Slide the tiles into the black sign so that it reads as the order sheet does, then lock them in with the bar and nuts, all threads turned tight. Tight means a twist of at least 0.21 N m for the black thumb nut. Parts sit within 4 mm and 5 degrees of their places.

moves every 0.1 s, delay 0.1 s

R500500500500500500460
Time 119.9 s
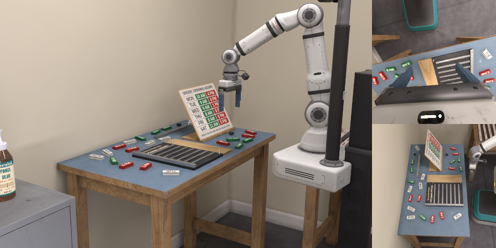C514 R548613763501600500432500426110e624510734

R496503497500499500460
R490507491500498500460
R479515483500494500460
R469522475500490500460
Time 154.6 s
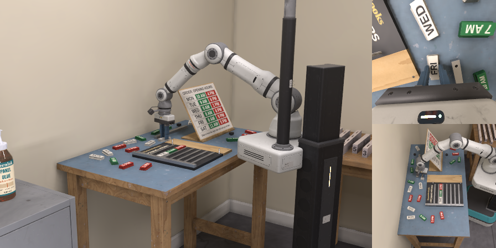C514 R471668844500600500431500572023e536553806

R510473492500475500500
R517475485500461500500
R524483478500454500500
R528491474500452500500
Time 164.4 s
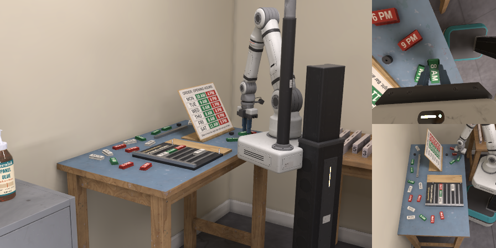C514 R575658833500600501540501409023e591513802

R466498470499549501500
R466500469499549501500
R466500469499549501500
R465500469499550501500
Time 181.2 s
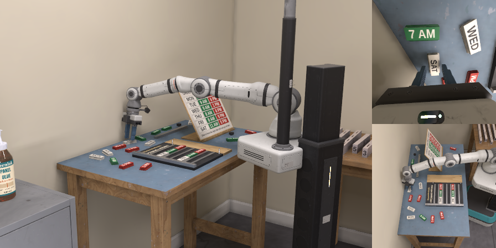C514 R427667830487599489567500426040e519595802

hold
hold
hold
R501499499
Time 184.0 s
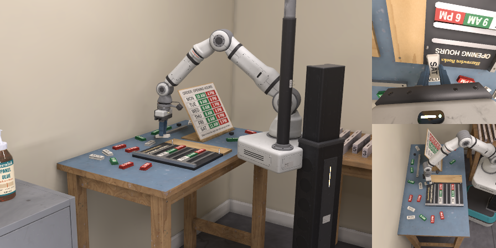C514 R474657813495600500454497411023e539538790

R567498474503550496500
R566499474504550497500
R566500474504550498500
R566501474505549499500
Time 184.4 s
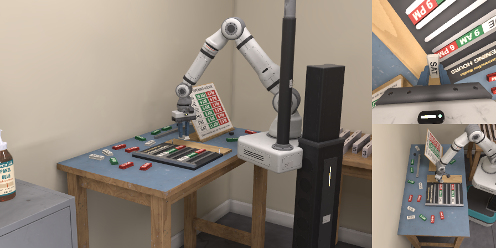C514 R503656801502600507405504470023e554522781

R565502474506549499500
R562505474506548500500
R555511478506543501500
R543516483505535501500
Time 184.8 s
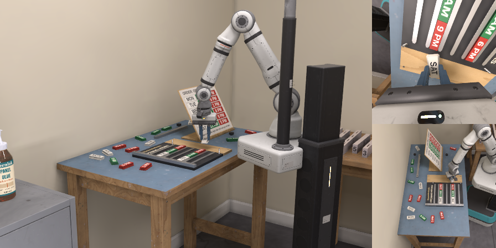C514 R526657792507599512404503527023e561517775

R526518489503525501500
R512516495502516500500
R504509499501508500500
hold
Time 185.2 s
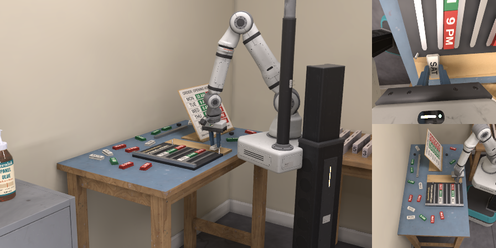C514 R535664788510599514417500556023e559518774

hold
hold
R499503499
R499505499501500499500
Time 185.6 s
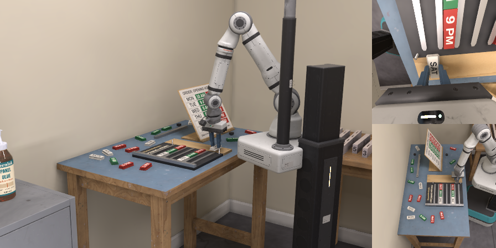C514 R535664788510599514418500557023e558519774

R498506498
R498505498
R498503496
R497502495
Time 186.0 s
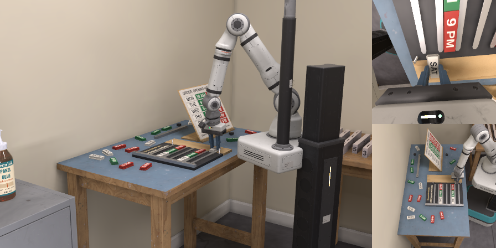C514 R535666787511598515418500557023e556520773

R494502492
R492502489
R491501486
R489501483
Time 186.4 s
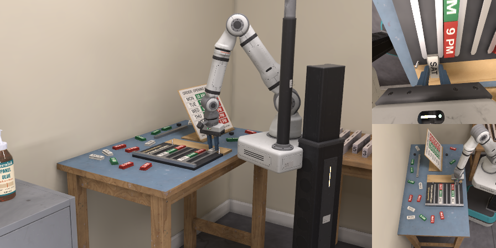C514 R532666784511598515418500557023e555520771

R488501482499500500500
R487500481
R488500481499499501500
R488500481
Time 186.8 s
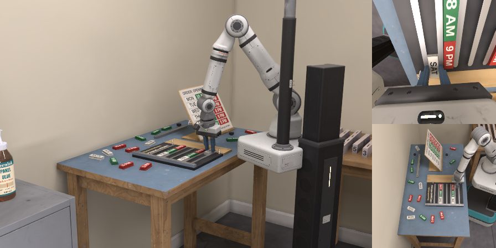C514 R527666777511598515418501557023e553521767

R491500484
R492500488
R496500493
hold
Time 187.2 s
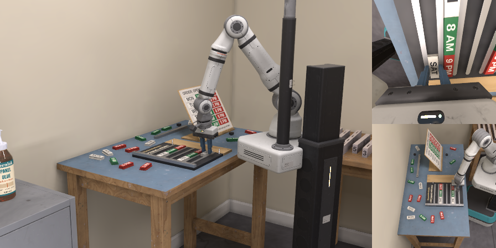C514 R523666771510598514417500556023e552522762

hold
R500500500499500500510
R500500500500500500506
hold
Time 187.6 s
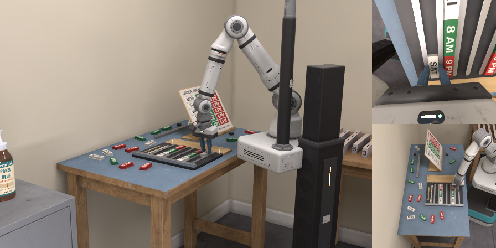C514 R523666771510599514417500556032e552522763

hold
hold
hold
R500499500
R501491501
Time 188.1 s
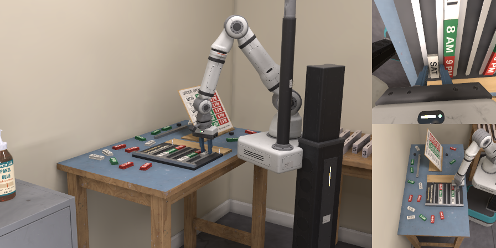C514 R523666771510598514417500556029e552522762

R503482505500502500500
R512480522499507502500
R521486541498513503500
R528493555498518504500
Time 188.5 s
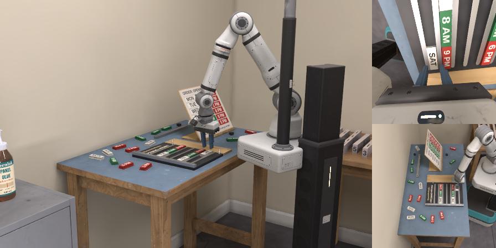C514 R526660776509599513421499561029e557518765

R530498559499520504500
R532500560499520504500
R532500561499520504500
R532500562498520504500
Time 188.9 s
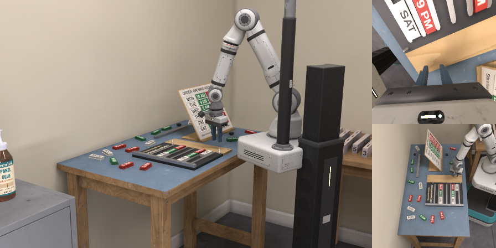C514 R539659799506600508440498580029e566515779

R532500562498520503500
R531500562498520503500
R531500560498519503500
R528500555499518502500
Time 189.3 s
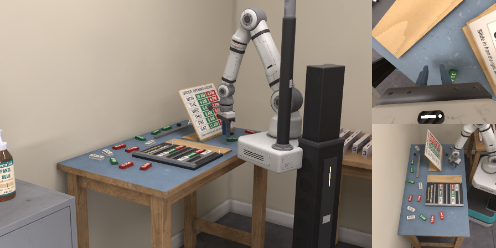C514 R552659823502600503465498594029e575515795

R525501547499515502500
R518503534499511501500
R512504523499508500500
R505503511500504500500
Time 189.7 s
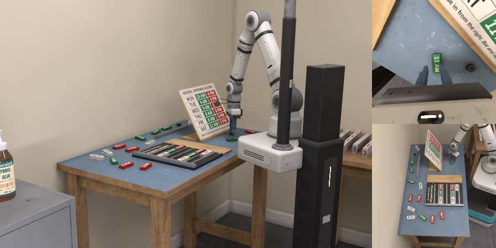C514 R561660840500600500483500599029e583517806

R501501504
hold
hold
R500506499500500500511
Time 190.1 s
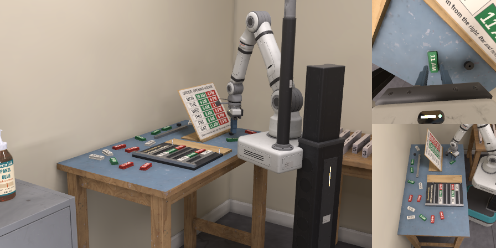C514 R562661842500600500485500599029e583518808

R499512498
R499517498
R499518499
R500515500
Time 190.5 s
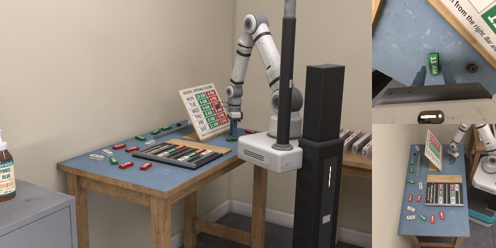C514 R561666841500600500485500599040e580522812

R500511500
R500505500
hold
hold
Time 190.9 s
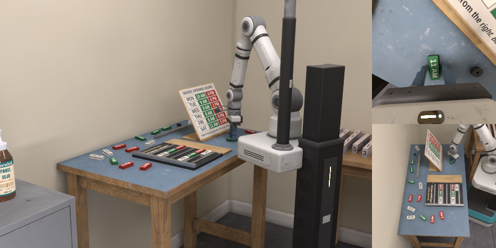C514 R561669841500600500485500599040e579524814

R500500500500500500460
hold
hold
hold
hold
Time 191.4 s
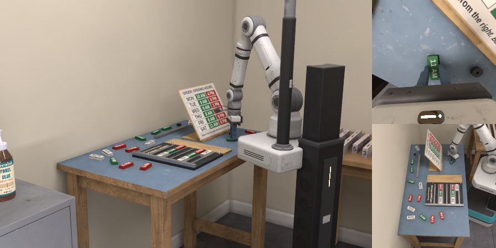C514 R561669841500600500485500599023e579524814

hold
R500498500
R500490500
R499480497500498500500
R493471484500491500500
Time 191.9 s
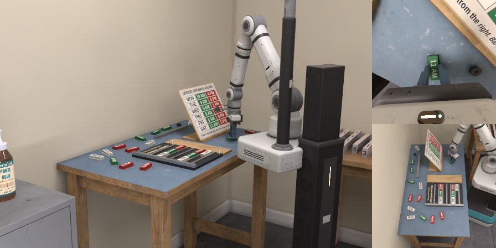C514 R561667841500600500485500599023e579523813

R486469469500484500500
R477478454500479500500
R473491444500477500500
R470499439499476500500
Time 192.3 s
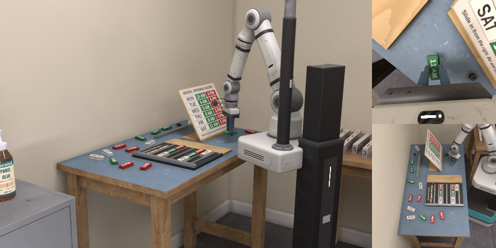C514 R553657825500600501459499591023e580514796

R470500437499476500500
R470500437499476500500
R472502439499476500500
R475508446499478500500
